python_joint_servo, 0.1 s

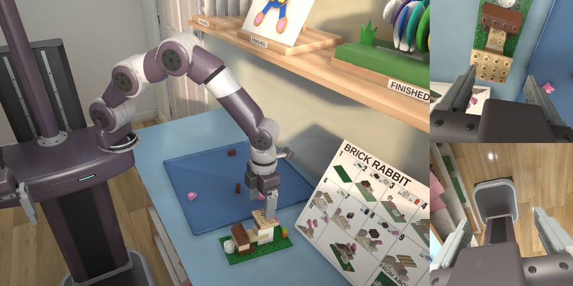R joints -18 -3 19 117 0 47 18, 337 -97 260, 0 0 -100, 0 -100 0, 94. L joints 40 42 12 84 0 42 -133, 413 491 127, 0 1 -100, -100 5 0, 74. Torso joints 678. Base. Camera 974 114 742, -78 34 -52, 43 90 -5
right.servo_j([-0.318, -0.055, 0.334, 2.042, 0.000, 0.821, 0.318])
right.gripper.move(0.094)
left.servo_j([0.707, 0.726, 0.201, 1.472, -0.005, 0.736, -2.320])
left.gripper.move(0.074)
torso.move(0.678)
base.move(0.000, 0.000, 0.000)

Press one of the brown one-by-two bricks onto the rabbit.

left.servo_j([0.788, 0.629, 0.237, 1.581, -0.007, 0.690, -2.206])
